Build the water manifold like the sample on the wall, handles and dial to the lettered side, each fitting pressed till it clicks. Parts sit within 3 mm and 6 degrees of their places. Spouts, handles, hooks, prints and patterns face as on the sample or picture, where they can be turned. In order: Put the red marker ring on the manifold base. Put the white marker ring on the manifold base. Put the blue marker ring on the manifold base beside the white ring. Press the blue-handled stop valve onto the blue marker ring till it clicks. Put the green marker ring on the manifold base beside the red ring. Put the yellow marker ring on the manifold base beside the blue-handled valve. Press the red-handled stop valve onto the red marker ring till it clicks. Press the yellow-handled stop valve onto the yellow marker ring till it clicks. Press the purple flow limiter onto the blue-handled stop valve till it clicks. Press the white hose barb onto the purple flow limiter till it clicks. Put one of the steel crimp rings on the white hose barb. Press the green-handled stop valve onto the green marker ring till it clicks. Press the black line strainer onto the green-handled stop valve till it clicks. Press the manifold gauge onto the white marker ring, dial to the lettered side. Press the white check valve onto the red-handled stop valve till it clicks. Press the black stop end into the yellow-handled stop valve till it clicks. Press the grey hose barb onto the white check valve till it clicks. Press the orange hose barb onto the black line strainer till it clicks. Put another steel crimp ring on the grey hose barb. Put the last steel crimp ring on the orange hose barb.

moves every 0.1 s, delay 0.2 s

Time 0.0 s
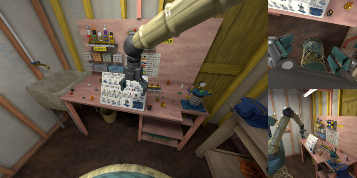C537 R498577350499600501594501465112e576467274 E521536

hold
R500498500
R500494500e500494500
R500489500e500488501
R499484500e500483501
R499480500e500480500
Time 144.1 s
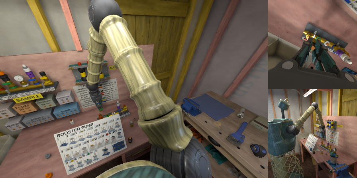C536 R421652394500600500580500560011e474495352 E451535

R508522503501506500500
R502511500501503500500
R501504499
hold
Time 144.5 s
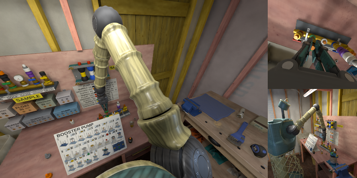C536 R429663397500600500587500549011e474501357 E451535

hold
R499505500
R499511500
R499513500
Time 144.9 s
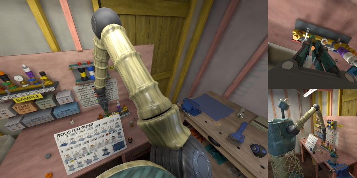C536 R429664397500600500587500549011e472502357 E451535

R500513499
R500510499
R500507499
R500507499
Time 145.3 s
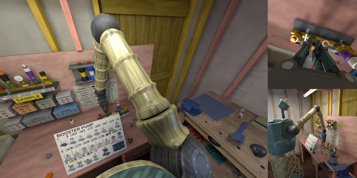C536 R429670397500600500587500549011e470506359 E451535

R500509500
R500512500
R499514500
R500516500
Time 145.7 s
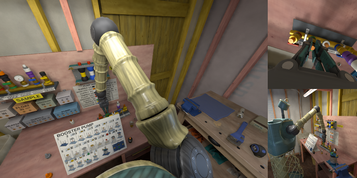C536 R428673398500600500587500549011e468508361 E451535

R500519500
R500516500
R500516500
R500517500
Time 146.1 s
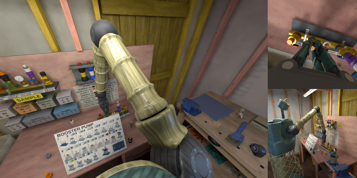C536 R428675398500600501587499549011e467510362 E451535

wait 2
R499510500
R499504500
R499500500
R499497500
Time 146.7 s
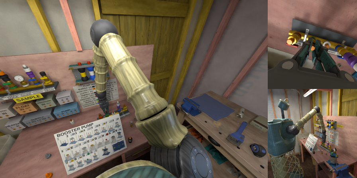C536 R428674398500600501587500549011e467510362 E451535

R499496499
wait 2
R499497499500500500540
R499497499500500500540
R499497499500500501540
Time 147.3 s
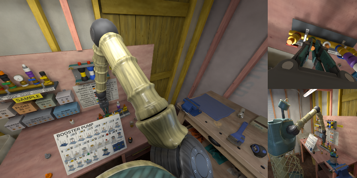C536 R429674397500600500587500549011e468509360 E451535

R500500500500500500526
Re503501503
hold
R500496499
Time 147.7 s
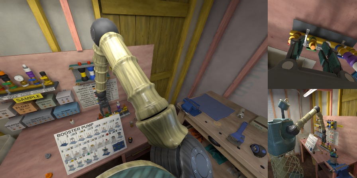C536 R428673397500600500587500549055e468509361 E451535

R500489499
R506478502
R515467506500501500500
R529462504499506500500
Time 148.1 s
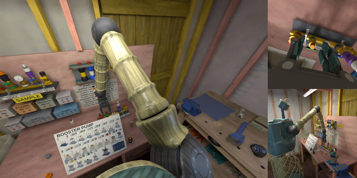C536 R428672397501600500587499549055e470507361 E451535

R544462496498513500500
R552468485498520500500
R555477475498525500500
R555487467497528499500
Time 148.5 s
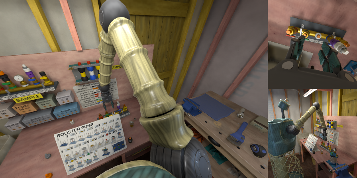C536 R441656398500600499592500540055e483494357 E451535

R554495462496529498500
R552503459496530498500
R549510456497530497500
R544517454497529497500
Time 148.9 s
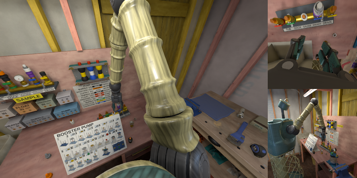C536 R465649385499600495600501500055e495482350 E451535

R538524452496529497500
R531532453496529497500
R523540455496529496500
R512544459496528496500
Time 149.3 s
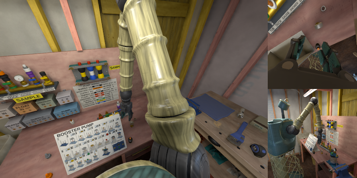C536 R485657366498600491590497456055e499482351 E451535

R502543466497527496500
R498534476498522497500
R497522485498515498500
R497512492499509499500
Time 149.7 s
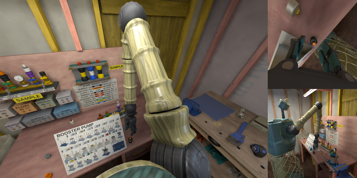C536 R491676347499599486562490422055e497499368 E451535

hold
hold
hold
R500500500
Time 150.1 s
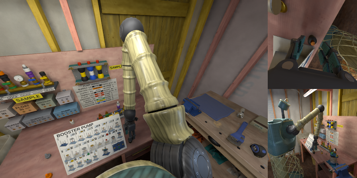C536 R490682343499599485549487414055e496507374 E451535

R500502500
R501505500
R501511499
R500518498
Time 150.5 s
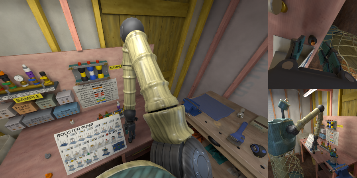C536 R490683344498599485549487414055e497508375 E451535

R499523497
R500524496
R500520496
R500513497
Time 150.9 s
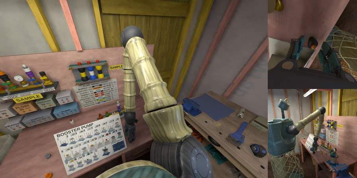C536 R490689343498599485549487414055e496517380 E451535

R500506498
hold
hold
R500500499500500500460
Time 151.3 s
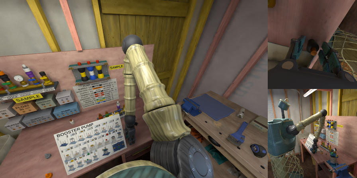C536 R490697342498599485549487414055e497525385 E451535

R500500500500500500460
R499500500500500500460
R499499500500500500460
R500499499500500500490
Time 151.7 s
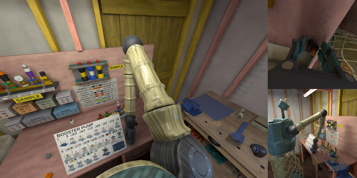C536 R490697342498599485549487414042e497525385 E451535

R500500499500500500490
R500499500500500500490
R500493501
R500484503
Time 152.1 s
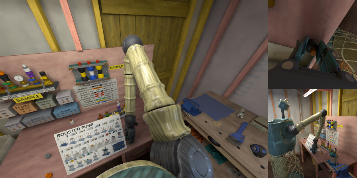C536 R490697342498599484549487414035e497525385 E451535

R503471509
R505459516
R502452527
R496451536
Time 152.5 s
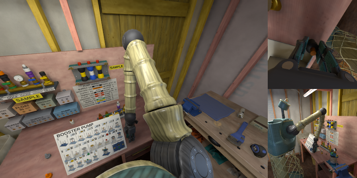C536 R491690344498599484549487414035e498516380 E451535

R486454543e483453452
R477459547
R469467549
R463474548
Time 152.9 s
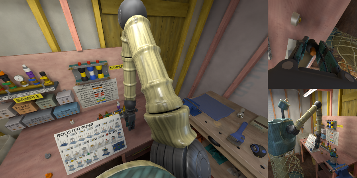C536 R489669359498599484549487414035e496492361 E451535

R457480546
R453485544
R449490542
R447496539e471517499
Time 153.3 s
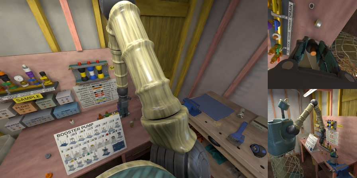C536 R473656379499599484549487414035e483486349 E451535

R444503533e470522502
R442508526e468525502
R446514514e470525502
R455518502e474523501
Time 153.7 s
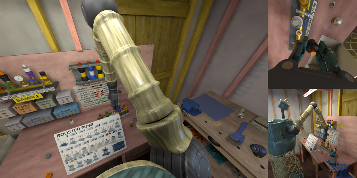C536 R450654396499599484549486414035e469494347 E451535

R471517495e483516500
R485512492e491508500
R495506494e498503501
Re500500500
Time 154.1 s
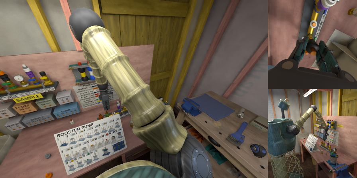C536 R430660399499599484549487414035e457503347 E451535

hold
hold
R501502500499500500500
R501505500498500500500
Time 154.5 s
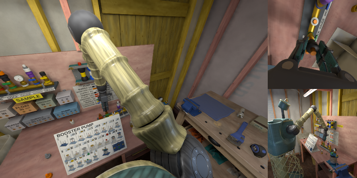C536 R429662398498599484549487414035e456504347 E451535

R501506500
R500506500
R499505500
R500506499
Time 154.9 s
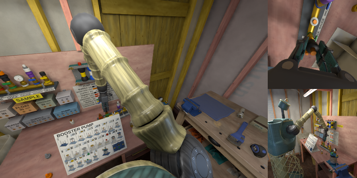C536 R429664398498598482549486414035e456506348 E451535

R500508499
R500509499
hold
hold
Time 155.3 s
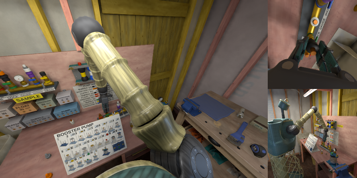C536 R429667398498598482549486414035e456508350 E451535

hold
hold
R499505500
R499510499
